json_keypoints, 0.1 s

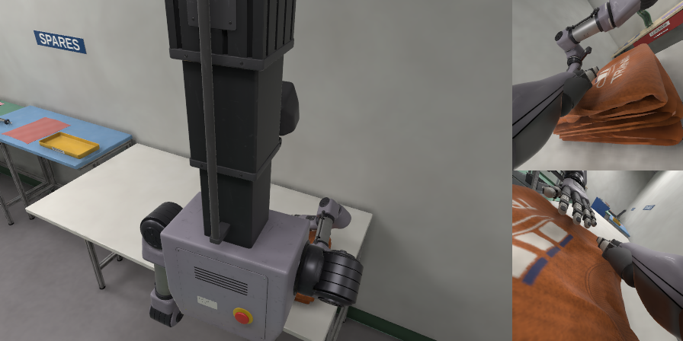R 563 -10 861, 1 24 -97, 8 97 24, 29, tips 55 104 74, 30 143 97, 5 153 102, -20 145 97, -44 122 85. L 423 110 856, 21 -42 -88, -40 79 -47, 29, tips 55 -104 75, 30 -143 97, 5 -153 102, -20 -144 98, -44 -122 85. Base. Camera -550 -254 1900, 79 31 -53, 37 -93 2
{"right": {"points": [561.7, -38.7, 977.0, 561.4, -33.6, 854.7, 565.1, 14.0, 866.5], "thumb": [55.4, 103.9, 74.3], "index": [30.3, 142.8, 96.7], "middle": [5.0, 153.2, 101.6], "ring": [-20.1, 144.7, 97.5], "little": [-44.3, 122.2, 85.3]}, "left": {"points": [397.8, 160.3, 962.3, 413.4, 129.8, 844.7, 433.0, 90.8, 867.8], "thumb": [55.3, -103.9, 74.6], "index": [30.3, -143.4, 96.9], "middle": [5.0, -153.2, 102.0], "ring": [-20.1, -144.5, 97.8], "little": [-44.3, -122.1, 85.2]}, "base": [0.0, 0.0, 0.000]}

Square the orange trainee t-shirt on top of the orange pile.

{"right": {"points": [560.7, -37.0, 974.4, 561.4, -32.0, 852.1, 565.1, 15.7, 863.9], "thumb": [55.6, 103.6, 74.3], "index": [30.1, 142.8, 97.5], "middle": [5.0, 153.4, 102.4], "ring": [-19.9, 144.7, 97.4], "little": [-43.9, 121.4, 85.2]}, "left": {"points": [397.6, 160.0, 961.8, 413.4, 129.2, 844.3, 432.9, 90.8, 867.1], "thumb": [55.2, -104.0, 74.6], "index": [30.4, -142.9, 97.3], "middle": [5.0, -153.0, 102.4], "ring": [-20.0, -144.8, 98.5], "little": [-43.9, -121.4, 86.0]}, "base": [0.1, 0.0, 0.000]}
